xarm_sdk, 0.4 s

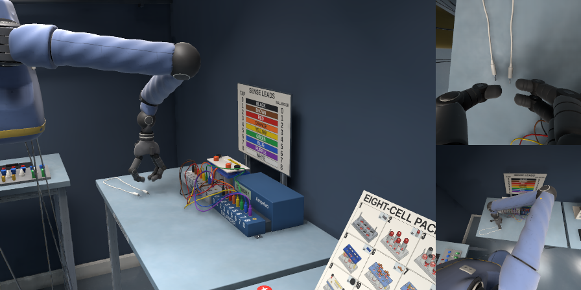R 554 -51 62, -7 -5 -100, 97 25 -8, 23, tips 0 -23 158, 15 22 160, -15 22 160. Base. Camera 88 -1854 690, 39 88 -25, 91 -41 -2
arm.set_servo_cartesian([553.9, -50.8, 62.4, -175.4, 1.9, 104.4])
arm.set_gripper_position(126)
arm.move_thumb(0.0, -23.1, 158.2)
arm.move_index(15.2, 21.7, 160.1)
arm.move_middle(-15.2, 22.1, 159.7)
base.move(0.0, 0.0, 0.0)

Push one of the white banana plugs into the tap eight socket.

arm.set_servo_cartesian([551.5, -38.2, 51.7, -175.5, 1.9, 104.4])
arm.set_gripper_position(128)
arm.move_index(15.2, 21.5, 159.9)
arm.move_middle(-15.2, 22.8, 160.0)
